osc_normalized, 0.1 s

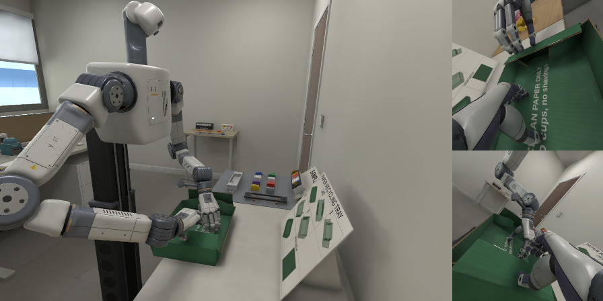R 287 -123 92, 7 48 -88, 14 87 48, 48, tips 16 21 123, 21 84 126, 4 84 125, -12 85 122, -27 84 111. L 300 28 16, 0 0 -100, -55 84 0, 83, tips 15 0 125, 22 -96 125, 4 -99 124, -13 -97 122, -28 -96 107. Base. Camera 558 -808 588, -20 94 -26, 98 21 3

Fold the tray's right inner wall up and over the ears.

[0.000, 0.000, 0.000, 0.000, 0.000, 0.000, -0.67, -0.001, -0.013, -0.005, 0.000, 0.000, 0.000, 0.000, 0.000, 0.000, 0.000, 0.000, 0.000, 0.000, 0.000, 0.000, 0.000, 0.000, 0.000, 0.000, 0.000, 0.000, -0.72, 0.000, 0.000, 0.000, 0.000, 0.000, 0.000, 0.000, 0.000, 0.000, 0.000, 0.000, 0.000, 0.000, 0.000, 0.000, 0.000, 0.000, 0.000]
